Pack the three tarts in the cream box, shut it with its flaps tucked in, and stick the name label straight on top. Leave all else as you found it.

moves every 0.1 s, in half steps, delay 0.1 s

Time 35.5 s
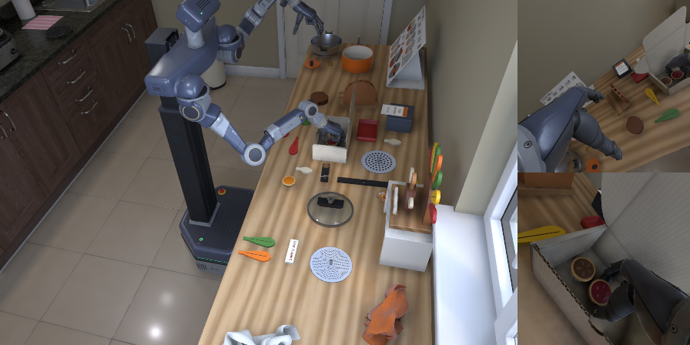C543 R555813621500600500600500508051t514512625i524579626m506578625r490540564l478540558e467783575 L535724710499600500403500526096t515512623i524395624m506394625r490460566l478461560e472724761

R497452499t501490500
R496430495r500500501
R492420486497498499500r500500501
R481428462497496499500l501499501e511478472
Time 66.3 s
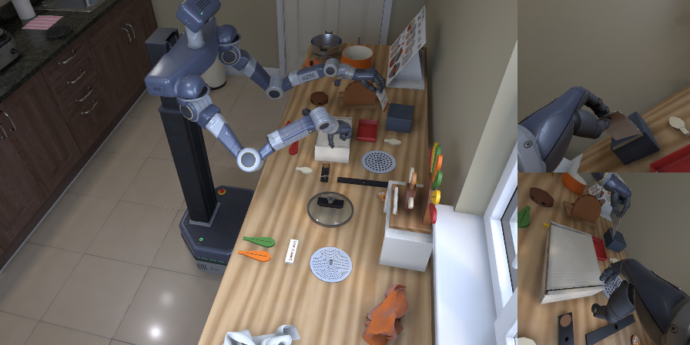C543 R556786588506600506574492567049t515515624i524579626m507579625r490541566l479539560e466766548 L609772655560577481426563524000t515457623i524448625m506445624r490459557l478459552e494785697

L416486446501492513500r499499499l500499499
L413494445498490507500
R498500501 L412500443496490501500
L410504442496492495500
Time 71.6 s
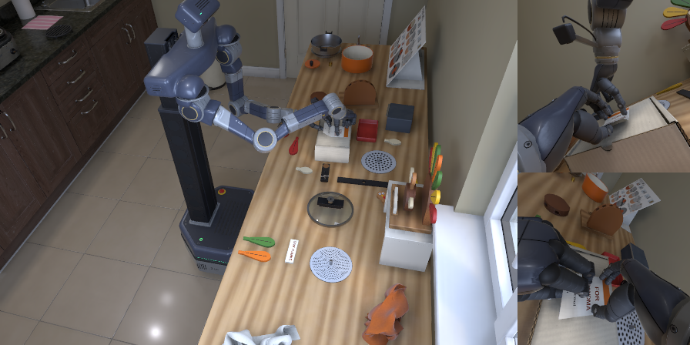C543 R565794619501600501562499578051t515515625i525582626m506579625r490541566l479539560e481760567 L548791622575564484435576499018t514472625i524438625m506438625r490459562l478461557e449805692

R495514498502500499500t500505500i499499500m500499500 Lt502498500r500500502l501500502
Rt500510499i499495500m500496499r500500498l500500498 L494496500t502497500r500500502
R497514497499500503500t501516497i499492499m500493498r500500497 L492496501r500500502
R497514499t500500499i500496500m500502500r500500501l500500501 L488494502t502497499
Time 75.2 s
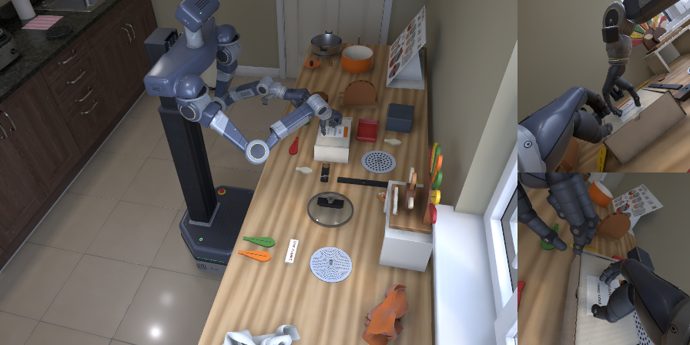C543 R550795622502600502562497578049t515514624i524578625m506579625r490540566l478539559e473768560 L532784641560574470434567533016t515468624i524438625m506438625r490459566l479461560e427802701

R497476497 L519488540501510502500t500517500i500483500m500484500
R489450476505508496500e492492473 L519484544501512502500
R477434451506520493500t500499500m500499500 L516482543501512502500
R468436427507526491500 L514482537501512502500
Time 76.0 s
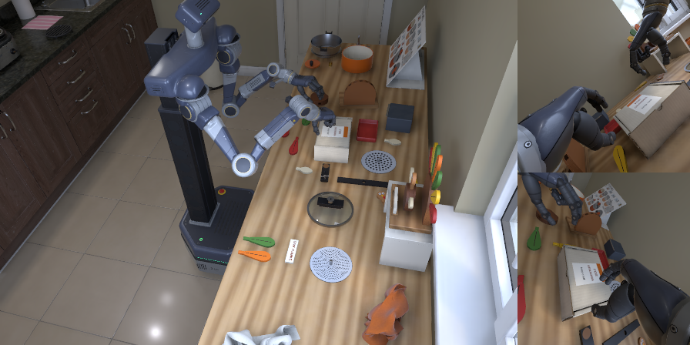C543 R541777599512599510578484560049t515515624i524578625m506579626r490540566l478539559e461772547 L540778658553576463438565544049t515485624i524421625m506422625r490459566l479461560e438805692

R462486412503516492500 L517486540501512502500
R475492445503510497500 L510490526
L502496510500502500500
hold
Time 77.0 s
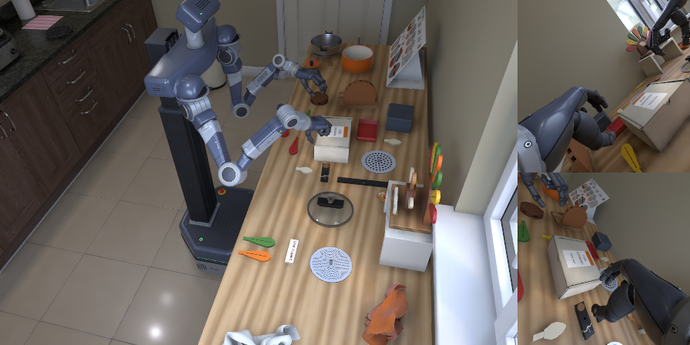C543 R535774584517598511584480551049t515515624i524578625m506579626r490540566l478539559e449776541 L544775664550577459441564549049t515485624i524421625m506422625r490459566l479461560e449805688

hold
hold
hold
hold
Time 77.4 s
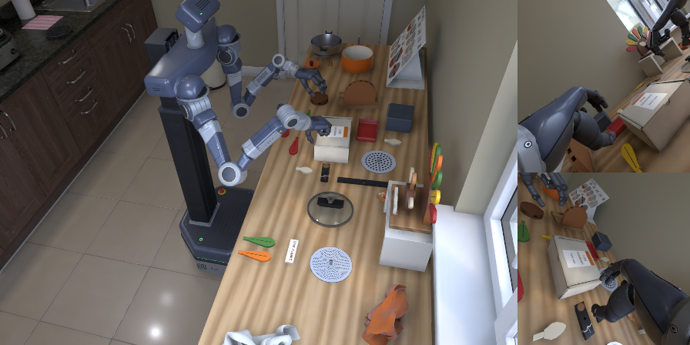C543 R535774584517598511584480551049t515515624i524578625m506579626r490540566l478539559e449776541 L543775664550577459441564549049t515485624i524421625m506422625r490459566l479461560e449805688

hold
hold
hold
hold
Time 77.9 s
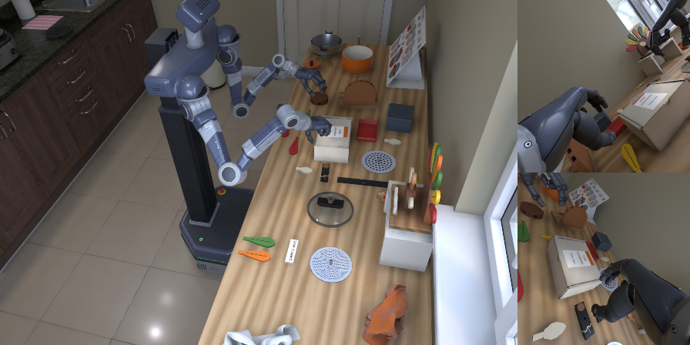C543 R535774584517598511584480551049t515515624i524578625m506579626r490540566l478539559e449776541 L543775664550577459441564549049t515485624i524421625m506422625r490459566l479461560e449805688

done
